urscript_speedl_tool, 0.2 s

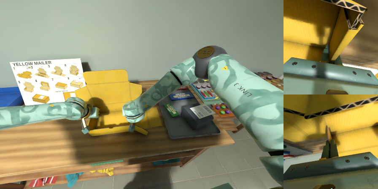R -51 458 364, -10 76 64, -99 0 -15, 2. L -284 483 330, -6 90 43, -99 0 -14, 9. Base. Head -13 42. Camera 517, 0 68 74, 100 0 0

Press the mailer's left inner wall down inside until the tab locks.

speedl(in_tool([0.000, 0.000, 0.000, 0.00, 0.00, 0.00]), a=5) # right
rq_move(255) # right
speedl(in_tool([0.018, 0.000, 0.038, 0.01, -0.01, 0.01]), a=5) # left
rq_move(236) # left
set_base([0.000, 0.000, 0.00])
set_head([0.00, 0.00])
